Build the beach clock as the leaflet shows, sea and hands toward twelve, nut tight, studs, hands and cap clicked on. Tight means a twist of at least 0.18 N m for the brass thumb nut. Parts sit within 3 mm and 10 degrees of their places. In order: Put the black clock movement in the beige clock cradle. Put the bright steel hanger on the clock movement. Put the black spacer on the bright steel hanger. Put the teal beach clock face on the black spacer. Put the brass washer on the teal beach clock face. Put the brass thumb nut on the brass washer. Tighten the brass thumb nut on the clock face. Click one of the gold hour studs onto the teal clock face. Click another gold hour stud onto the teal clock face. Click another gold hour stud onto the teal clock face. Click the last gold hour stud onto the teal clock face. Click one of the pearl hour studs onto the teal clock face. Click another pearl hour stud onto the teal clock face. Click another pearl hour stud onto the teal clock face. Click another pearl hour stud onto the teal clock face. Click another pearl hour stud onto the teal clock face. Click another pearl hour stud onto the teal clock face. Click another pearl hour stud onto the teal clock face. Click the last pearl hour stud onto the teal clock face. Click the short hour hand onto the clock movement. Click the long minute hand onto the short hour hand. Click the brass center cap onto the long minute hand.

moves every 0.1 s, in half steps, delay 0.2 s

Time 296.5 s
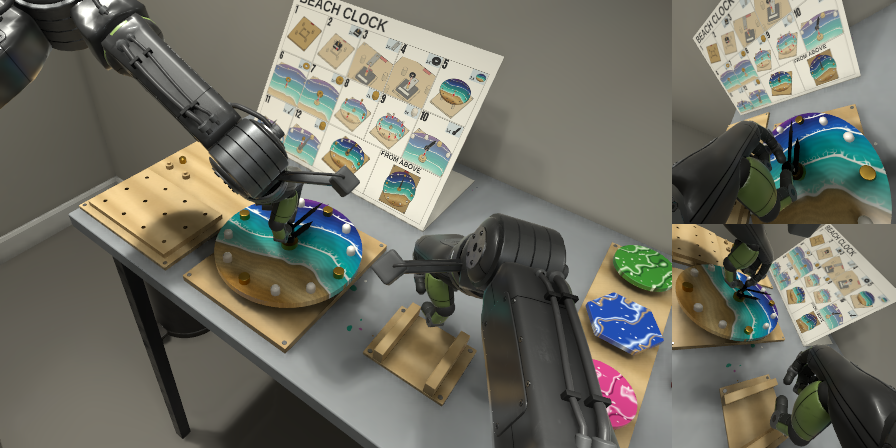C543 R536627347500600501488499599007t518531606i518563608m506544574r490540566l478539560e528577249 L490630381499600500484500401003t518467606i519442608m507455563r490457556l478459551e426558396

L498508500
L496508499
hold
hold
L496504499500498500500
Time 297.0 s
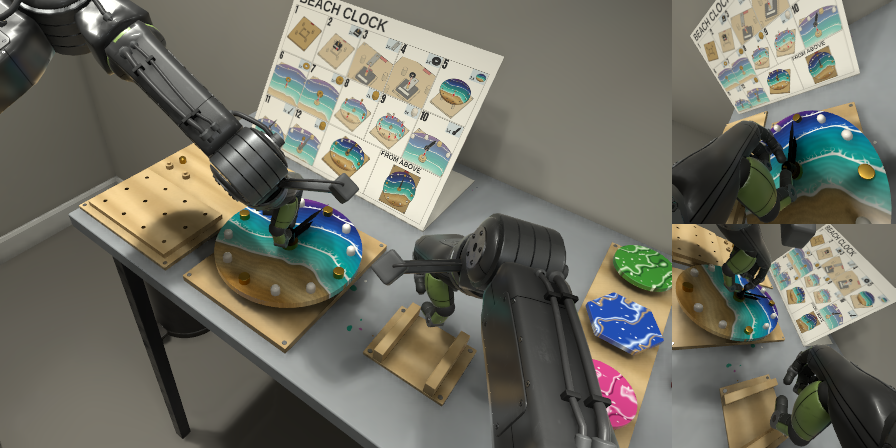C543 R536626347500600501488499599007t518531606i518563608m506544574r490540566l478539560e528577249 L490632381500600500484500401003t518467606i519442608m507455563r490457556l478459551e426559396

L496504499500496500500
hold
hold
L496508499
L496512499
L496516499
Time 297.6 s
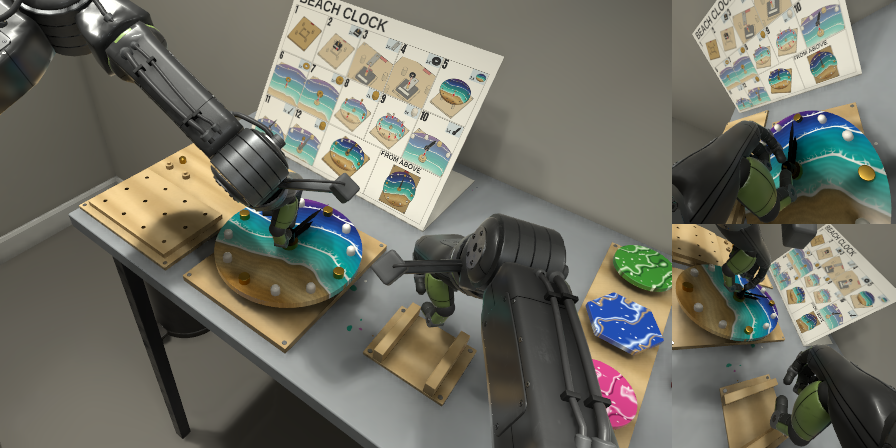C543 R536627347500600501488499599007t518531606i518563608m506544574r490540566l478539560e527577249 L490632381500600500486500401003t518467606i519441608m507455563r490457556l478459551e426559396

L498518500
hold
hold
hold
L496510501
L496504501
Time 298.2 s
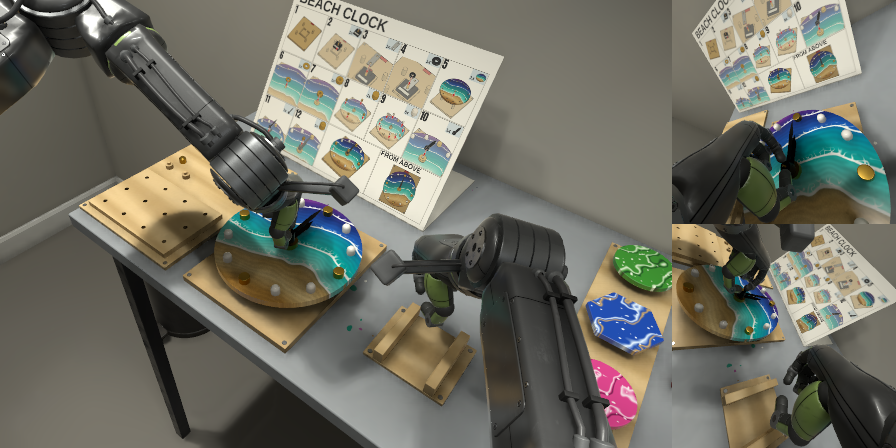C543 R536626347500600501488499599007t518531606i518563608m506544574r490540566l478539560e528577249 L490632381501600501486501401003t517466605i519441607m507455563r490457556l478459551e427559396

L496498501
L496494501t500497499i501505499
L496494499t500499499i500501499
Lt500501499i500498499
Lt500503499i500496499
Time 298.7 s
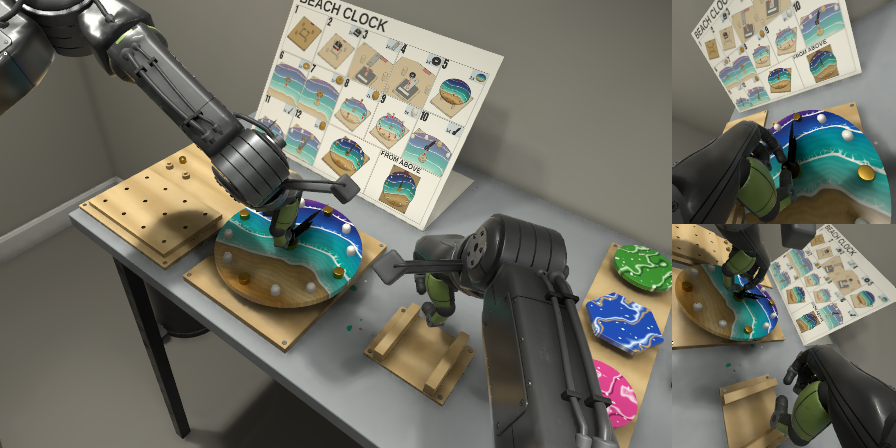C543 R536627347500600501488499599007t518531606i518563608m506544574r490540566l478539560e527577249 L490632381500600500486500401003t518467606i519442608m507455563r490457556l478459551e427559396

Lt500503500i500497500
Li499497501m500501504r500502503l500501502
L498496502t500500501m500502507r500501503l501502505
L497482504m500502507r500502506l500501504
L490468509500498500500m500500506r500500504
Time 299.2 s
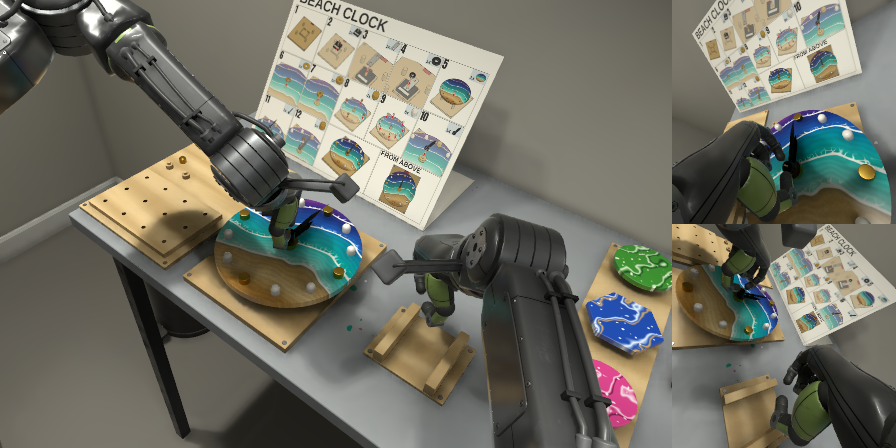C543 R536626347500600501488499599007t518531606i518563608m506544574r490540566l478539560e527577249 L489632381500600500486500401007t517469606i518437608m507457566r490458558l478460553e426559396

L468474533m500499505l500500502e461482518
L444490560500498500500r500500502e435490536
L431498576498496500500r500500502e420500546
L428498581500496500500r500500502l501500502e414506543
L428498581500496500500r500500502e409510538
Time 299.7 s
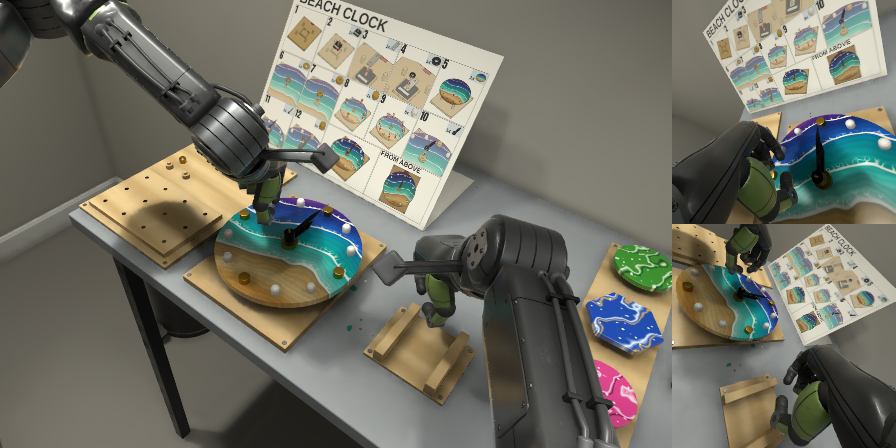C543 R536626347500600501488499599007t518531606i518563608m506544574r490540566l478539560e528576249 L479627393500600500488500401007t518469606i518437608m507457574r490459563l478460557e413556403

L426498581e408514531
L426496579502496500500r500501501l500500501e407514525
L428498579r500501501e408518519
L428498579500496502500e411524514
L428498579e411538512
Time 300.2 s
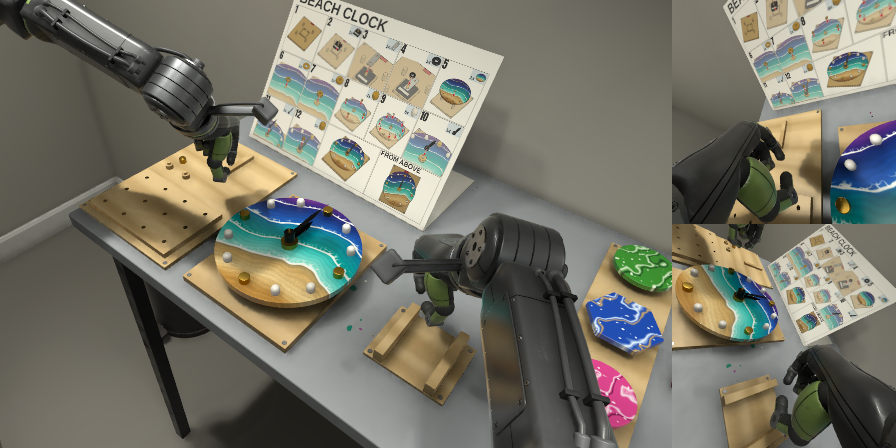C543 R536627347500600501488499599007t518531606i518563608m506544574r490540566l478539560e528577249 L460627415500600500491500400007t518469606i518437608m507457574r490459566l478460559e387560411

L428498579500496500500e412548508
L428500577e419542501
L436506568502496500500
L446514558
L464528537e470534497
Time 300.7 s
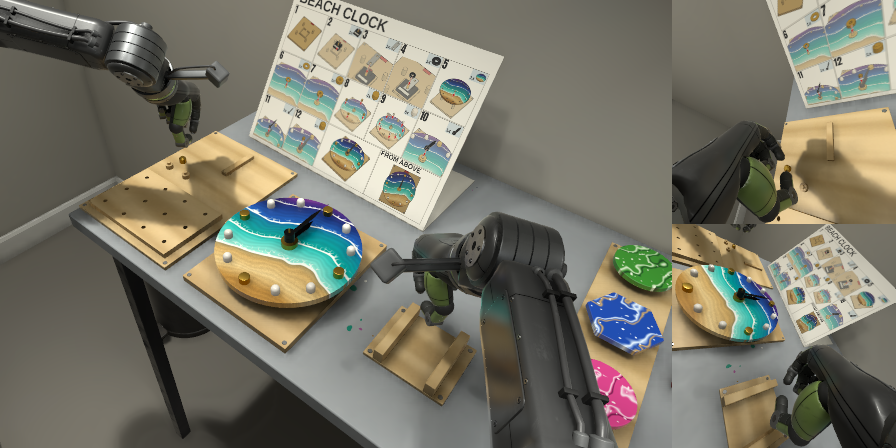C543 R536626347500600501488499599007t518531606i518563608m506544574r490540566l478539560e528576249 L441628436500600499494499400007t518469606i518437608m507456574r490460566l478460559e363570412

L483538517e488526500
L493540505e502516502
L498532498e508508503
L501518496e506506503
hold
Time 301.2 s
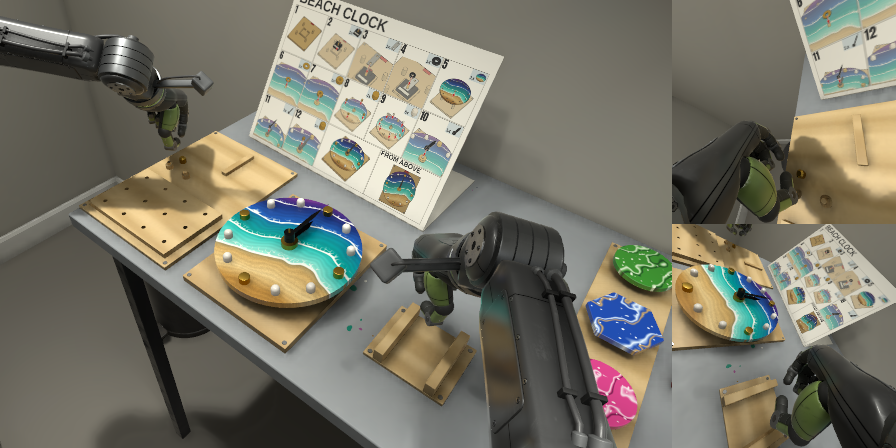C543 R536626347500600501488499599007t518531606i518563608m506544574r490540566l478539560e527577249 L436638442500600500495500400007t518469606i518437608m507456574r490460566l478460559e359576412

hold
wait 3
L501498496
hold
hold
hold
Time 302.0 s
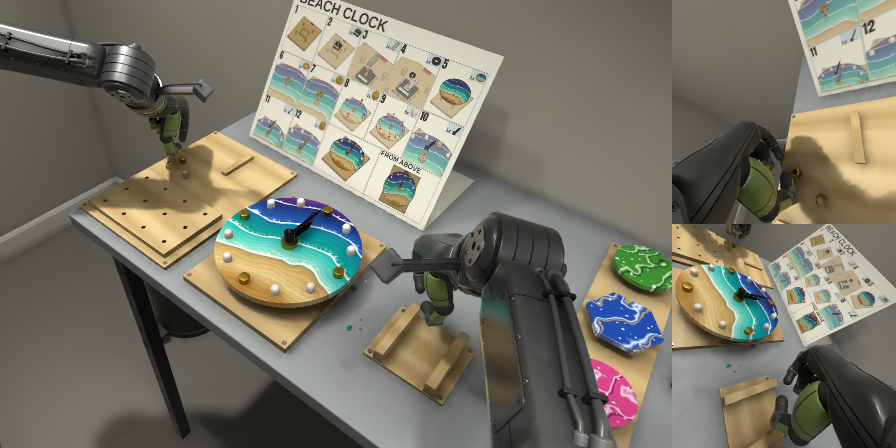C543 R536627347500600501488499599007t518531606i518563608m506544574r490540566l478539560e528577249 L436639441500600500495500400007t518469606i518437608m507456574r490460566l478460559e359577412

L499506496
L499518496
L499524496
L499522496
L498520498
L500516498
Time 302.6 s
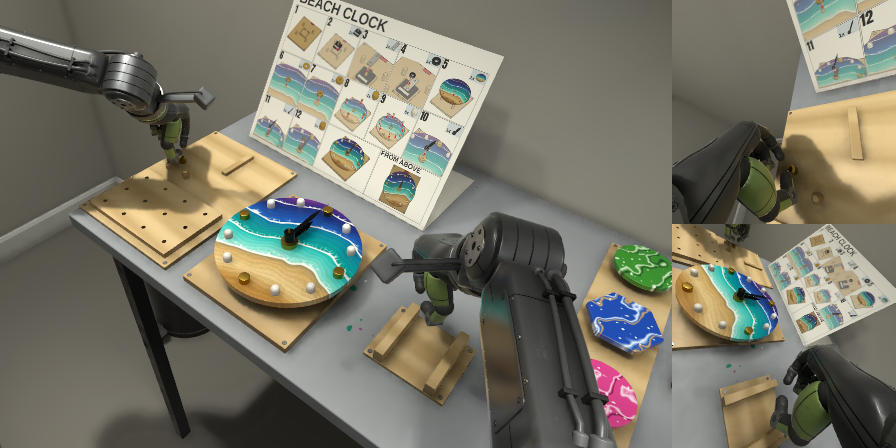C543 R536627347500600501488499599007t518531606i518563608m506544574r490540566l478539560e528577249 L436643441500600500495500400007t518469606i518437608m507456574r490460566l478460559e360578412

L500508498
hold
hold
Lt500495500i500505500
hold
Li500505500
